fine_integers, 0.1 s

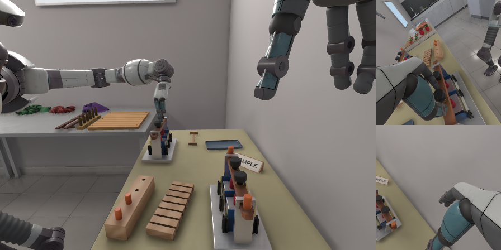R 680 -611 431, 0 0 -100, 100 0 0, 119, tips 21 -14 152, 30 130 154, 6 130 155. L 677 175 178, 0 2 -100, 33 95 2, 26, tips 23 -26 153, 22 -90 155, 9 -55 84. Base. Camera 446 -784 461, 35 88 -32, 93 -37 -2
67954,-61054,43054,-22206,-22220,4,11900,2131,-1357,15191,2994,12961,15360,575,13030,15450,67691,17511,17814,-5191,-30939,-255,2565,2253,-2619,15342,2203,-8991,15514,909,-5456,8370,0,0,0

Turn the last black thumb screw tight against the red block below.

67949,-61151,43015,-22209,-22216,19,11900,2125,-1353,15192,2996,12954,15362,572,13023,15453,67624,17452,17820,2080,-31406,-13,2494,2166,-2654,15342,2162,-8961,15515,809,-5465,9105,-8,-1,0
